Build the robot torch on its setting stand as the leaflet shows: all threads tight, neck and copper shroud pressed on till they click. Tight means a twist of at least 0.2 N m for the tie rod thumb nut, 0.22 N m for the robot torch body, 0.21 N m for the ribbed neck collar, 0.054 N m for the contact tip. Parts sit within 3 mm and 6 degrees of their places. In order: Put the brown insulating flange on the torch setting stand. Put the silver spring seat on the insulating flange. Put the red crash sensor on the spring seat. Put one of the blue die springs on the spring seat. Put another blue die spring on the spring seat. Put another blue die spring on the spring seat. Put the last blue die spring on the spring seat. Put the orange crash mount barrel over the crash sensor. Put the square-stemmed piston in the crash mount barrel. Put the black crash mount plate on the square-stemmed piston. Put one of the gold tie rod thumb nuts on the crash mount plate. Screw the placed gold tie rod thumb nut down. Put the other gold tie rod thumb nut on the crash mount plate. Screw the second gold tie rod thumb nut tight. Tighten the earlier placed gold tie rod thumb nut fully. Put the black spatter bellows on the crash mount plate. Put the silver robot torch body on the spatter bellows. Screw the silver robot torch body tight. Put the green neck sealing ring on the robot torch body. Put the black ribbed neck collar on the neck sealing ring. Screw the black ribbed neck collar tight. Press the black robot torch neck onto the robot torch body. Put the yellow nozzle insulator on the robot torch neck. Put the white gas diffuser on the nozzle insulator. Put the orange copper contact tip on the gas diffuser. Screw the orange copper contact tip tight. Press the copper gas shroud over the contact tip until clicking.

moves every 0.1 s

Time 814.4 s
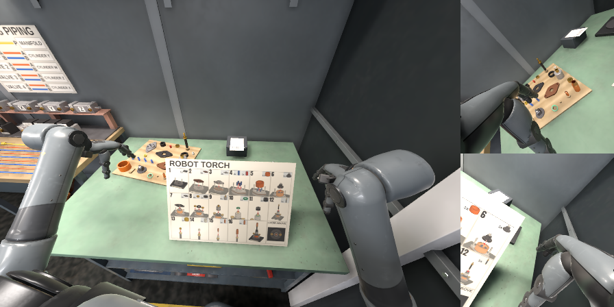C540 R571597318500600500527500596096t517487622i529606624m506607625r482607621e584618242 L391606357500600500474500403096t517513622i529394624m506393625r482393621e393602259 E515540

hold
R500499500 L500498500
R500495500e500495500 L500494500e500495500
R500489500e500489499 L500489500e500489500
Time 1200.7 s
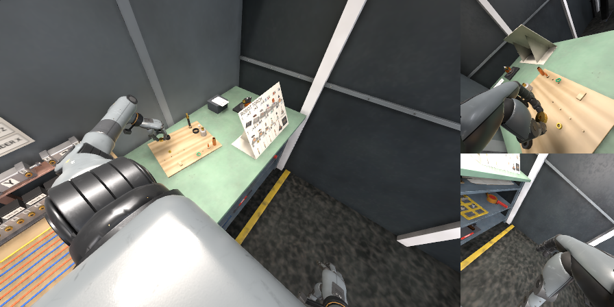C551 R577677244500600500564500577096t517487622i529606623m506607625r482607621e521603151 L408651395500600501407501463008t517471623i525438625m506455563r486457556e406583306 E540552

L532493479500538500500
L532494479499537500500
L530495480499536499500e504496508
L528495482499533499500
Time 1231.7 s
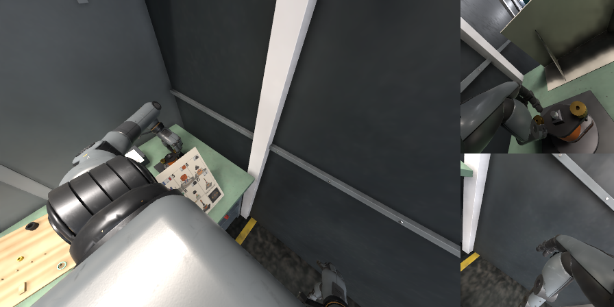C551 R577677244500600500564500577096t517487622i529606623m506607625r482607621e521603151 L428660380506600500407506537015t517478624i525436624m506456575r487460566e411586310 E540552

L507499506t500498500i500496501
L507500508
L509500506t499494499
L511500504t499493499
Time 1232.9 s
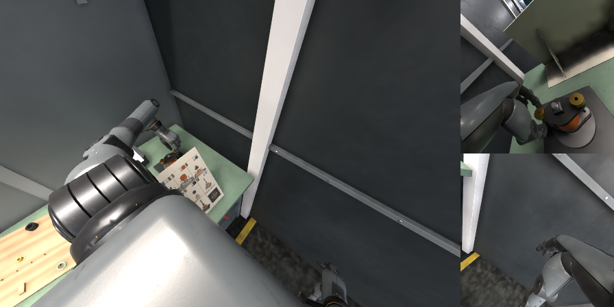C551 R577677244500600500564500577096t517487622i529606623m506607625r482607621e521603151 L423660384507600500407506537017t517475623i526426626m506456575r487460566e415585316 E540552

R499500501 L500500494i499509498
L517501489i499511498e483501481
L521501490i499509498
R501500499 L512499498i500501500
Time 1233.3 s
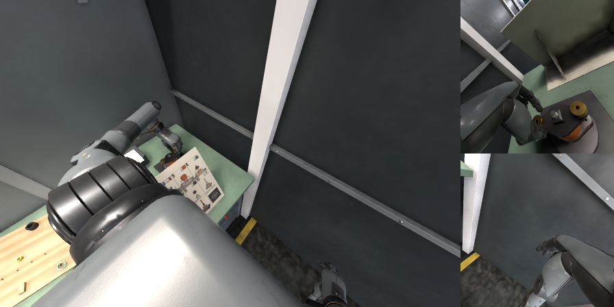C551 R577677244500600500564500577096t517487622i529606623m506607625r482607621e521603151 L428660380506600500407506537015t516478623i525436624m506456575r487460566e411585310 E540552

L507499505i500497501
R501500500 L508500507i500496501
R501500500 L510500506t500495500
L511500504t500493499
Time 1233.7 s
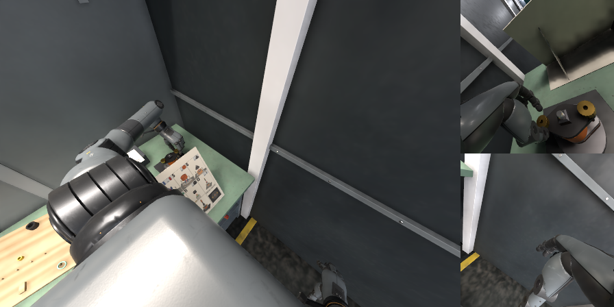C551 R577677244500600500564500577096t517487622i529606623m506607625r482607621e521603151 L430660382506600500407506537021t517482624i525433625m506456575r487460566e413585313 E540552

L501500506t500491499i500499500
L484500512t501489499
L480499510t501491499
R500500501 L488500500t500499500
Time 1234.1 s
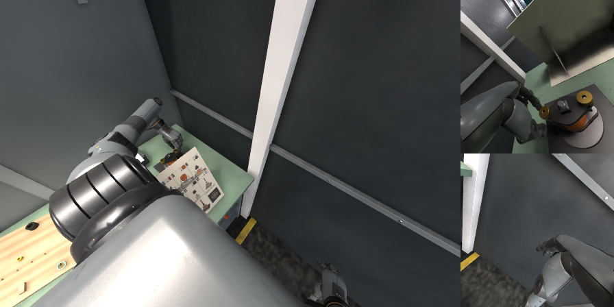C551 R577677244500600500564500577096t517487622i529606623m506607625r482607621e521603151 L426660386507600500407507537013t517472623i526429625m506456575r487460566e418584319 E540552

L493500493t500503500
L493500491i500504500
L491500493i500506499
R499500500 L489500496i499507499
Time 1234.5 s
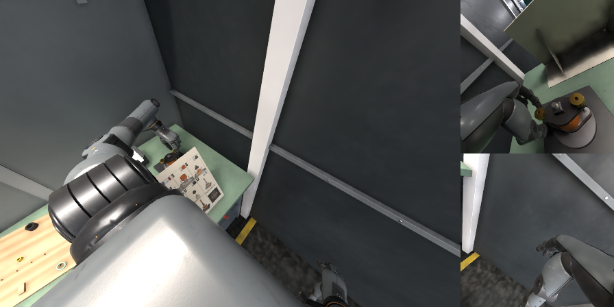C551 R577677244500600500564500577096t517487622i529606623m506607625r482607621e521603151 L423660384507600500407507537017t517475623i526426626m506456575r487460566e415584316 E540552

L496500496i499509498
L507500494i499511498
L510500494i499511498
L507500497
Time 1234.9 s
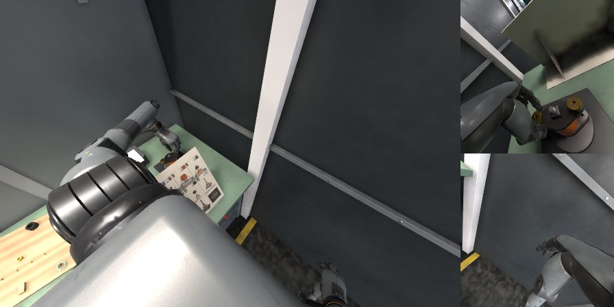C551 R577677244500600500564500577096t517487622i529606623m506607625r482607621e521603151 L425660381506600500407506537013t517475623i525435624m506456575r487460566e412585312 E540552

Li500501500
R501500500 Li500496501
Li501495501
hold
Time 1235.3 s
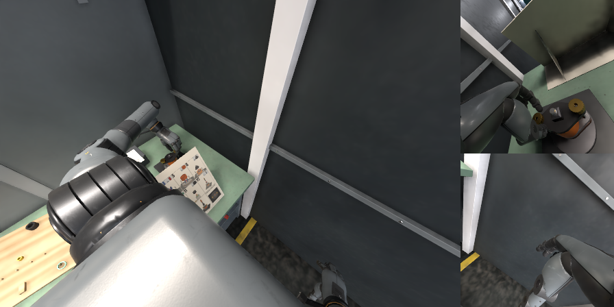C551 R577677244500600500564500577096t517487622i529606623m506607625r482607621e521603151 L425660381506600500407506537014t517475623i525434625m506456575r487460566e412585312 E540552

Lt500501500i500498500
L502500502t500502500i500498500
L504500505
L503500506500493500500
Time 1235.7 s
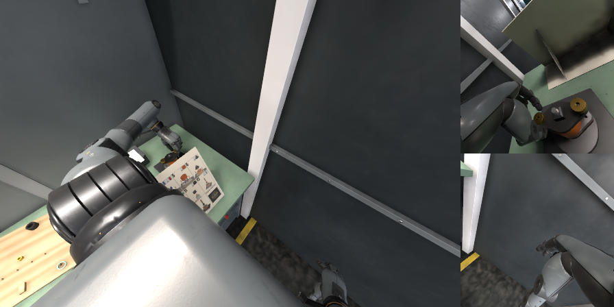C551 R577677244500600500564500577096t517487622i529606623m506607625r482607621e521603151 L426660382507600500407506537016t517476623i526431625m506456575r487460566e413585314 E540552

L501500503500483500500
L499500500500473500500e479500473
L498499499500466500500
L498499499501465500500
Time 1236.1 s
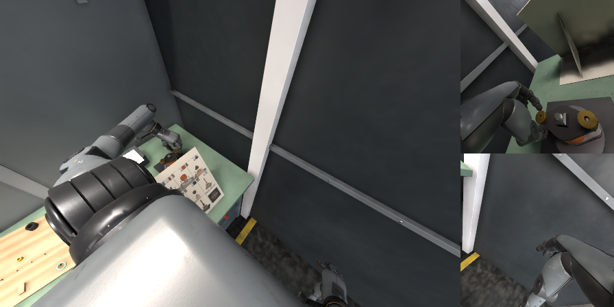C551 R577677244500600500564500577096t517487622i529606623m506607625r482607621e521603151 L427660383506600501400506501017t517477623i526431625m506456575r487460566e406586304 E540552

L499499499501467500500
L500499500501472499500
L500500500501479499500
L500500500501488500500
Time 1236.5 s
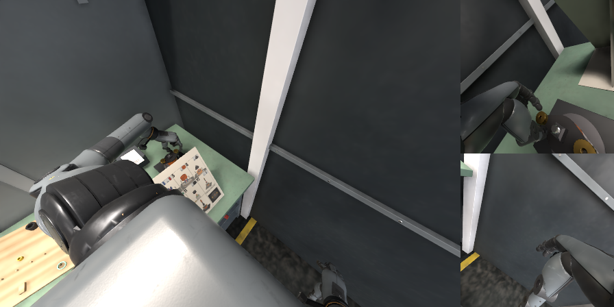C551 R577677244500600500564500577096t517487622i529606623m506607625r482607621e521603151 L426660383505600504408506460017t517477623i526431625m506456575r487460566e400586291 E540552

L499500500500495500500
L500500500
hold
hold
Lt500496500i500504500
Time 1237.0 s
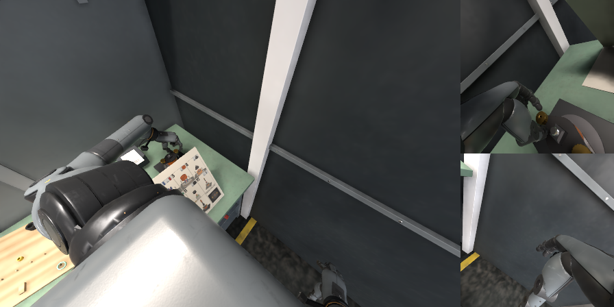C551 R577677244500600500564500577096t517487622i529606623m506607625r482607621e521603151 L426660383505600504410506456017t517477623i526431625m506456575r487460566e399586289 E540552

hold
Lt500496500i500504500
Lt500496500i500504500
Li500504500
Lt500501500i500501500
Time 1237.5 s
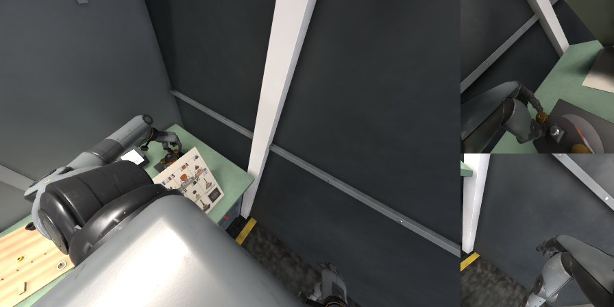C551 R577677244500600500564500577096t517487622i529606623m506607625r482607621e521603151 L426660383505600504410506456010t517473624i525436625m506456575r487460566e399586289 E540552

Lt501488496i499513495m500500498r500500499
Lt503475491i498525489m500500497r500500497
Lt504468487i498531485m500500497
Lm500500497r500500497
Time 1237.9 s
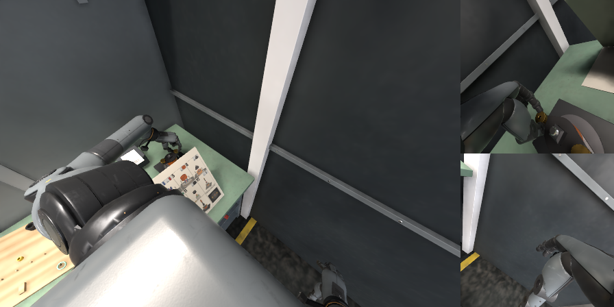C551 R577677244500600500564500577096t517487622i529606623m506607625r482607621e521603151 L426660383505600504410506456006t514470622i525438624m506456572r487460564e399586289 E540552

Lt506469487i497530485m500500497r500500497
Lm500500497r500500497
Lt509469487m500500497r500500497
hold
Lm500500497r500499497
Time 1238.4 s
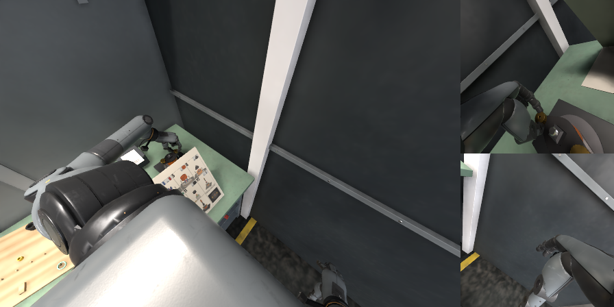C551 R577677244500600500564500577096t517487622i529606623m506607625r482607621e521603151 L426660383505600504410506456006t513469622i525439624m506456568r487460560e399586289 E540552

L499500501501505500500
L499500501501512500500t510469487m500500497
L500500502500517501500m500499498r500499499
L500500502499519501500
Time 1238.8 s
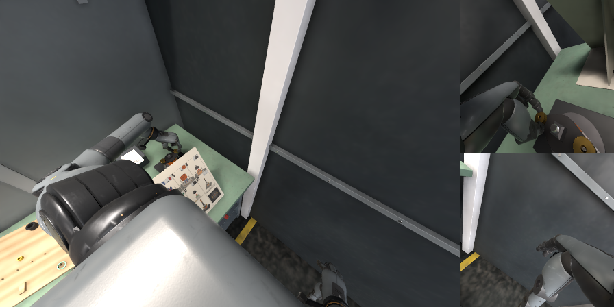C551 R577677244500600500564500577096t517487622i529606623m506607625r482607621e521603151 L426660383505600504405506471006t514469622i525438624m506456564r487459557e401586294 E540552

L500500501500519500500
L500500501500518500500
L500500501500518500500
L500500501500519500500
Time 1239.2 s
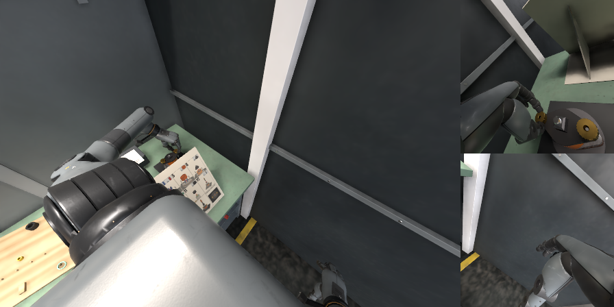C551 R577677244500600500564500577096t517487622i529606623m506607625r482607621e521603151 L426660383506600503400506498006t514469622i525438624m506455564r487458557e405586302 E540552

L501500501499519500500
L501500501499519500500
L501500501500519500500
L501500500500519501500
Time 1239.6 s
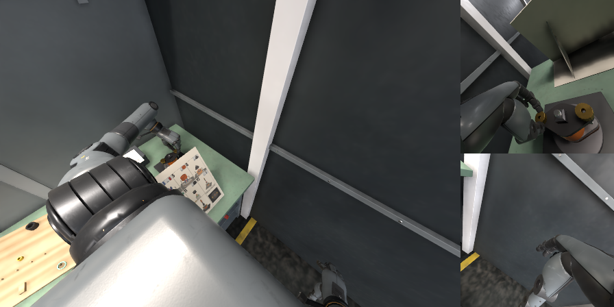C551 R577677244500600500564500577096t517487622i529606623m506607625r482607621e521603151 L427660383507600500404507526006t514469622i525438624m506455564r487458557e411586311 E540552

L501500500500518501500t510469487i498531484m500500499r500499500
L501500501500518500500
L500500500500519500500
L500500500500519500500
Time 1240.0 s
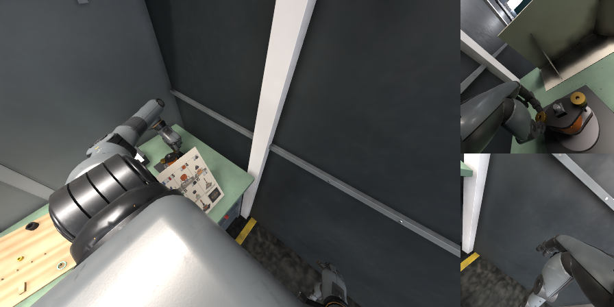C551 R577677244500600500564500577096t517487622i529606623m506607625r482607621e521603151 L427660383507600499415506552007t516470623i525438624m506455563r486457557e418585318 E540552

L501500500499518501500
L501500500499518501500
L501500500500519500500
L500500500500519500500
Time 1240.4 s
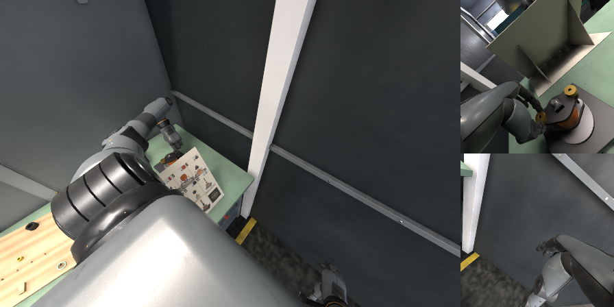C551 R577677244500600500564500577096t517487622i529606623m506607625r482607621e521603151 L427660383506600497432506573007t516470623i525438624m506455563r486457557e425584325 E540552

L500500500500518500500
L501500500500518500500
L501500500500518501500
L500500499500518501500
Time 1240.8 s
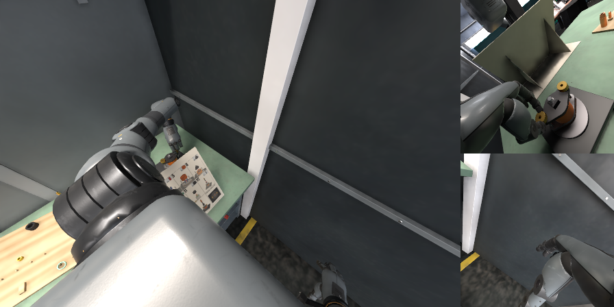C551 R577677244500600500564500577096t517487622i529606623m506607625r482607621e521603151 L427660383505600496455506589007t516470623i525438624m506455563r486457557e430583328 E540552

L500500500500513500500
L500500500500506500500
hold
hold
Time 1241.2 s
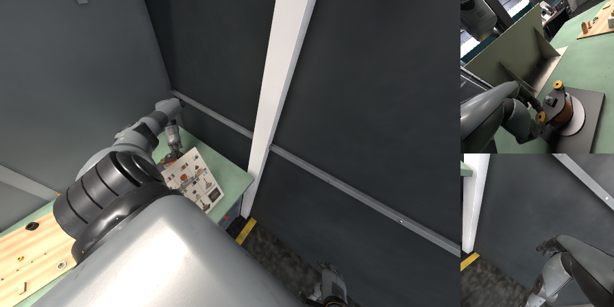C551 R577677244500600500564500577096t517487622i529606623m506607625r482607621e521603151 L427660382504600495466506594007t516470623i525438624m506455563r486457557e431583328 E540552

Lt506477492i498523490
Lt502493499i499507498
Lt500501500i500499500
Lt500501500i500499500
Lt500501500i500499500
Lt501502500i500499500
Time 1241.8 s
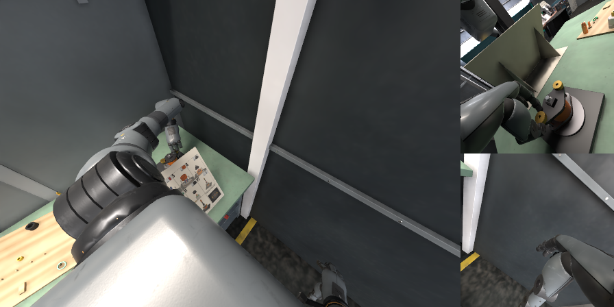C551 R577677244500600500564500577096t517487622i529606623m506607625r482607621e521603151 L427660382504600495466506594011t515472623i525435625m506455563r486457557e431583328 E540552

Lt501505500i500496500m500501502r500501502
Li501495500m500501507r500501505
Lm500502507r500501505
Li500499500m500501507r500501505
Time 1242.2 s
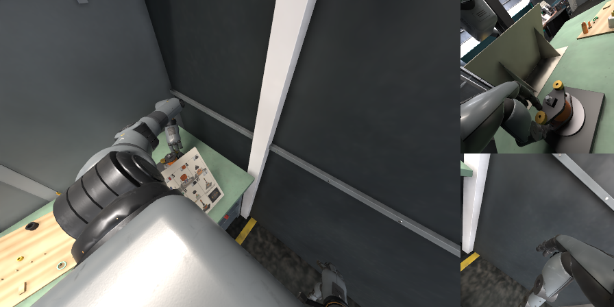C551 R577677244500600500564500577096t517487622i529606623m506607625r482607621e521603151 L427660382504600495466506594017t516477623i526430625m506457570r487458562e431583328 E540552

Lm500500505r500501505
Lm500499504r500501504
hold
Lt501500501
hold
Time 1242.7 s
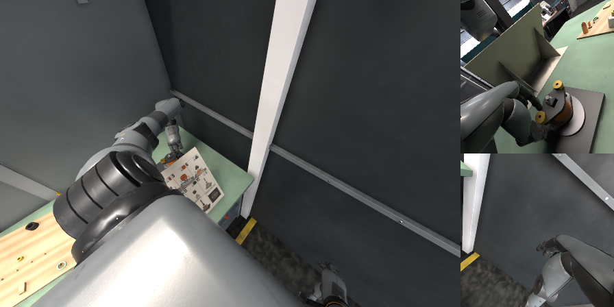C551 R577677244500600500564500577096t517487622i529606623m506607625r482607621e521603151 L427660382504600495466506594017t517477623i526431625m506456575r487460566e431583328 E540552

L500500500500498500500
L500500500500488500500
L500500500500477500500
L499500500500469500500
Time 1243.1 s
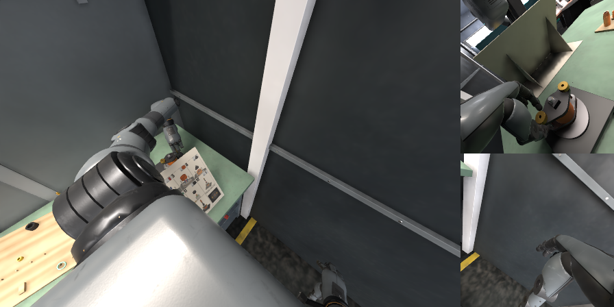C551 R577677244500600500564500577096t517487622i529606623m506607625r482607621e521603151 L427660382505600496445506583017t517477624i526431625m506456575r487460566e429584327 E540552

L498500501500465500500e475499483
L498500500500463500500
L499499500501463499500
L499499500501466499500
